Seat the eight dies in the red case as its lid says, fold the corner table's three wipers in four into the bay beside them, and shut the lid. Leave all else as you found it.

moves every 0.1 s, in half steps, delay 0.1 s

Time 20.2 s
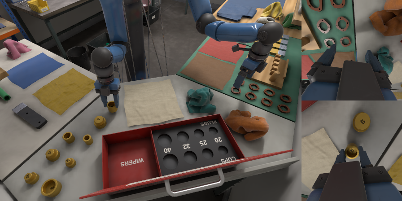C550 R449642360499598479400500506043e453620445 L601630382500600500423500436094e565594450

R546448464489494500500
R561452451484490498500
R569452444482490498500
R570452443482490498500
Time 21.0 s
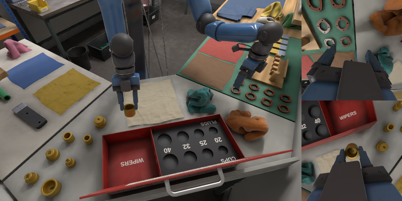C550 R476621338503591458400500493043e456619425 L601630382500600500423500436094e565594450

R577482444500488500500
R577494444506488500500
R577498444510488502500
R577500444511488503500
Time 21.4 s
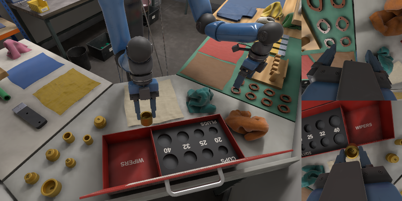C550 R493618326506592460401499484043e464615409 L601630382500600500423500436094e565594450

R577500444511488503500
R577500447511488503500
R577500447511488503500
R576502446513488502500
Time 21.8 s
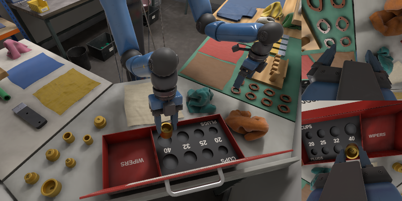C550 R510619313506595469403498475043e474606394 L601630382500600500423500436094e565594450

R576502446511490500500
R570502448510490502500
R554510461507490501500
R536520474506494500500
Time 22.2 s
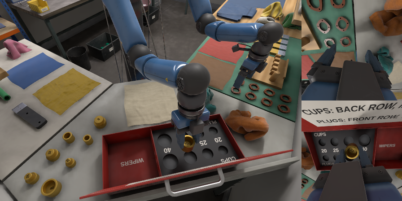C550 R526620302507597478406499467043e484592381 L601630382500600500423500436094e565594450

R519532485503498500500
R506538494
R500536500
R497528500
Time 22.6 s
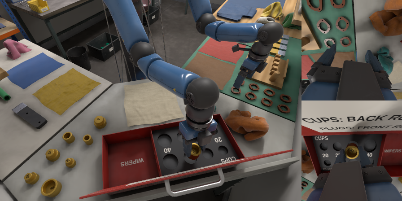C550 R530627299507598480406500465043e487588378 L601630382500600500423500436094e565594450

R499516501
hold
hold
hold
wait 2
